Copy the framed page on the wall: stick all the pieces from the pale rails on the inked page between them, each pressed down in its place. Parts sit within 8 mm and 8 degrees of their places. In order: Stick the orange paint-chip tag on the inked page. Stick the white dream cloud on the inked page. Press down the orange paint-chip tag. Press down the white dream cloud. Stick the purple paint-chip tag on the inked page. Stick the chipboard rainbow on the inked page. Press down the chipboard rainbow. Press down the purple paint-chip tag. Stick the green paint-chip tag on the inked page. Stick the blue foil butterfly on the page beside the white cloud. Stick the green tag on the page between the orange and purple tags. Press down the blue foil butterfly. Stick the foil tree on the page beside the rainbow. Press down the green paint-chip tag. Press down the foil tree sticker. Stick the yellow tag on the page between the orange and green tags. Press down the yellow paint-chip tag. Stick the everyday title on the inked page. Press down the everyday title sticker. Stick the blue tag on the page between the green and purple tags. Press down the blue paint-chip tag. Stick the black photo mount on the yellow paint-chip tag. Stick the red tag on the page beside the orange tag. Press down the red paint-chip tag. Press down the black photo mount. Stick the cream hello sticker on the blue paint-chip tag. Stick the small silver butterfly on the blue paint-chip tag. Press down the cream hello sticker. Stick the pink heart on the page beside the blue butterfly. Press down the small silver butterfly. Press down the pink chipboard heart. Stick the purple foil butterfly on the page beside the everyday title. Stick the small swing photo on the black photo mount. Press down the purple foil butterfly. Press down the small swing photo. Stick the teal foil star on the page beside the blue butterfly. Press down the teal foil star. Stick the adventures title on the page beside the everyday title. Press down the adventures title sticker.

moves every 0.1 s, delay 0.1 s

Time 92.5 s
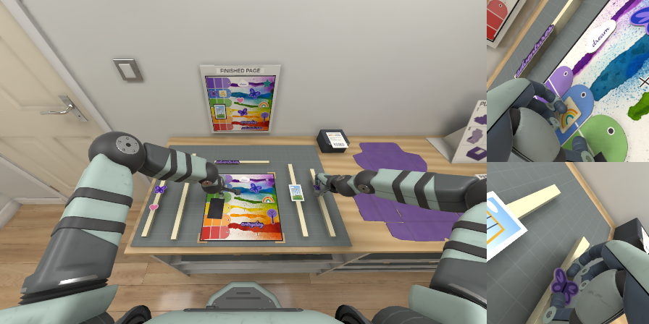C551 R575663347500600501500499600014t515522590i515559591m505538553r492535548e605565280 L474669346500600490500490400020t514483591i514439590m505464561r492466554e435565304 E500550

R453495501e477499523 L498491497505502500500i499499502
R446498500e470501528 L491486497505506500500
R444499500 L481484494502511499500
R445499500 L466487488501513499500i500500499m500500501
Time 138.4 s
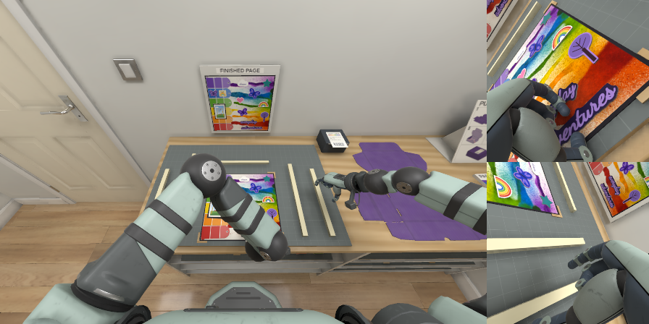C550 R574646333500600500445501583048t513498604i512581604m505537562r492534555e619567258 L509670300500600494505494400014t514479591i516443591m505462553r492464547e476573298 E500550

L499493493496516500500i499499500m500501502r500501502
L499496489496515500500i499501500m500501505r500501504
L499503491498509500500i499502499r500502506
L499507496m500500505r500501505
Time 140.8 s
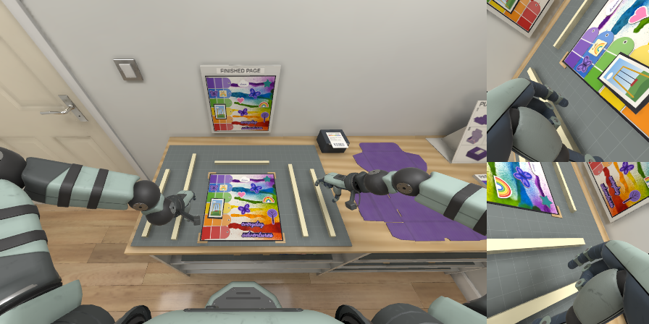C551 R575646332500600500445501583048t513498604i512581604m505537562r492534555e619567257 L446652319500600498494498400048t513502604i512419604m505463563r492466555e395556283 E500550

L451494516501498500500
L452493515501498501500e475513464
L452493515501498501500
L455494515501498500500
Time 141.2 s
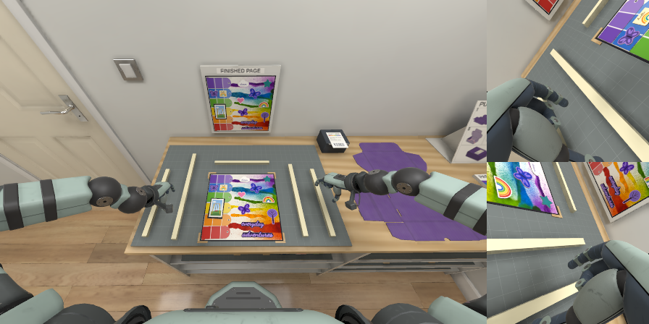C550 R575646332500600500445501583048t513498604i512581604m505537562r492534555e619567257 L425649326500600499497499400048t513502604i512419604m505463563r492466555e379560265 E500550

L464495512501498500500
L475496508501498500500
L487497504
L497499500500499501500
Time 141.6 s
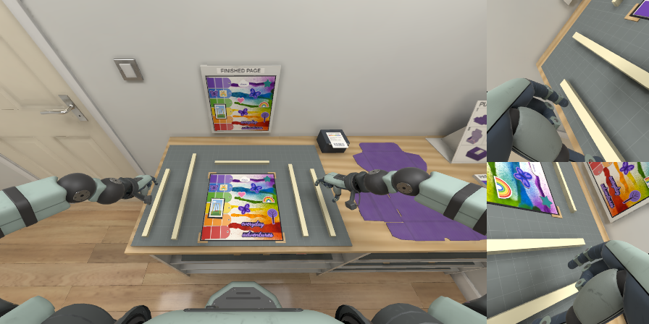C550 R575646332500600500445501583048t513498604i512581604m505537562r492534555e620567257 L409647332501600500500500400048t513502604i512419604m505463563r492466555e375564256 E500550

hold
hold
L500499499
hold
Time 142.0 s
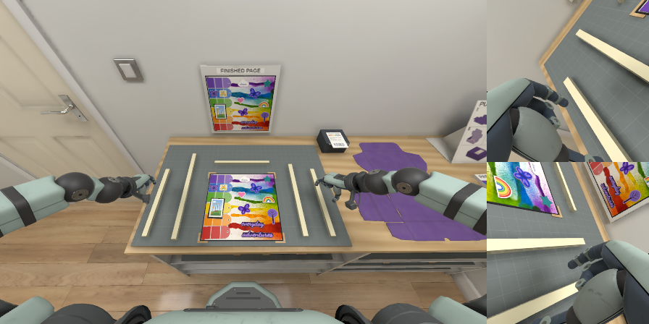C550 R575646332500600500445501583048t513498604i512581604m505537562r492534555e619567257 L408647332500600500501500400048t513502604i512419604m505463563r492466555e375564256 E500550

hold
hold
hold
hold
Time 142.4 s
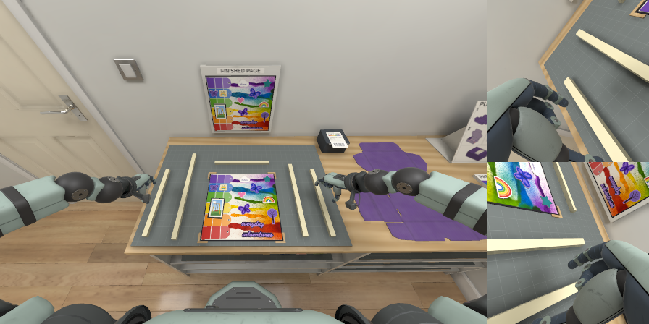C550 R575646332500600500445501583048t513498604i512581604m505537562r492534555e619567257 L408647332500600500501500400048t513502604i512419604m505463563r492466555e375564256 E500550

hold
hold
hold
hold
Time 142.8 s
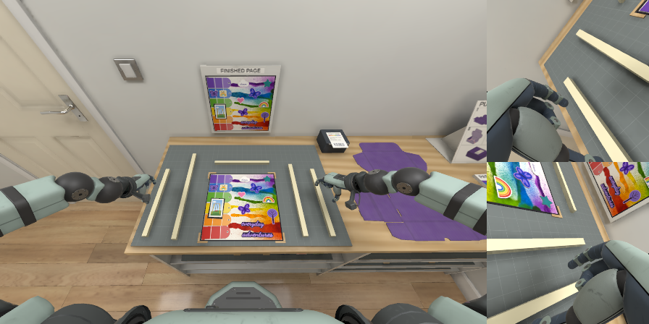C550 R575646332500600500445501583048t513498604i512581604m505537562r492534555e619567257 L408647332500600500501500400048t513502604i512419604m505463563r492466555e375564256 E500550

done
